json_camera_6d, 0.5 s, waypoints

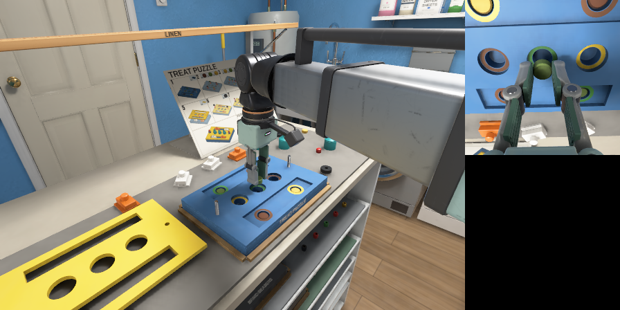R 58 45 582, 4 89 46, -71 35 -61, 21. Camera 387, -4 -89 -46
{"arm": {"position": [0.058, 0.045, 0.582], "rotation": [0.705, 0.301, -0.642, -0.708, 0.354, -0.611], "gripper": 0.021}}

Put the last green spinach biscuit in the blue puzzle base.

{"arm": {"position": [0.059, 0.060, 0.591], "rotation": [0.705, 0.302, -0.642, -0.708, 0.353, -0.611], "gripper": 0.020}}
